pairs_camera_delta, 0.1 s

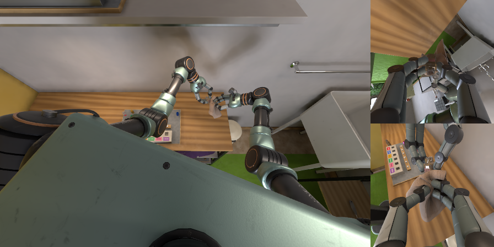R 182 -121 757, -73 0 68, 37 -84 40, 0, tips 0 -12 144, 12 6 146, -12 6 147. L 131 -146 754, 57 54 62, 75 -66 -11, 14, tips 0 15 145, 12 -16 146, -12 -18 146. Base. Head 22 64. Camera 865, 0 -43 -90

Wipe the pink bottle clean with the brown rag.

R: position x=+0 y=+1 z=+1 rotation rx=+0.0 ry=+0.1 rz=+0.2 grip=+1 thumb thumb_x=+0 thumb_y=+28 thumb_z=-17 index index_x=+0 index_y=-23 index_z=-13 middle middle_x=+0 middle_y=-24 middle_z=-15 | L: position x=+0 y=+1 z=-1 rotation rx=+15.5 ry=+15.3 rz=+17.0 grip=-14 thumb thumb_x=+0 thumb_y=-20 thumb_z=-9 index index_x=+0 index_y=+15 index_z=-6 middle middle_x=+0 middle_y=+17 middle_z=-7 | base forward=+0 left=+0 turn_left=+0.0 | head pan=-0.1 tilt=+0.0
